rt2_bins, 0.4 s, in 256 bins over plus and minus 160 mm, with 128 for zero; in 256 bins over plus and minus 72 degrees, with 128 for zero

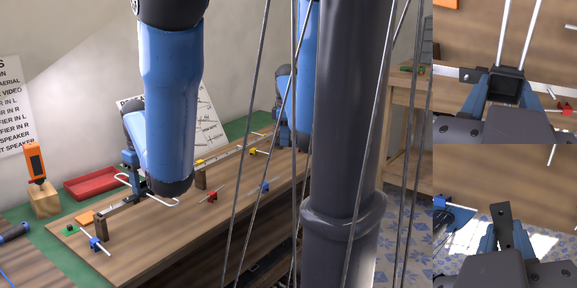R 316 -431 139, 0 0 -100, 44 -90 0, 27. L 469 46 111, 0 0 -100, 1 -100 0, 49. Base. Camera -424 632 666, 66 -65 -38, -72 -70 -4

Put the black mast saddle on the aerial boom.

0 128 128 128 128 128 128 254 128 128 128 128 128 128 54 128 128 128
